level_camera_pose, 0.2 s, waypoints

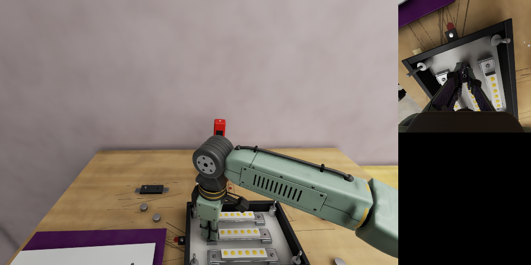R 30 469 308, 0 100 0, 32 0 95, 8. Base. Camera 514, 0 48 88, 100 0 0
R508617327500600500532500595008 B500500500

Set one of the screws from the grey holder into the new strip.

R508618327500600500531500595006
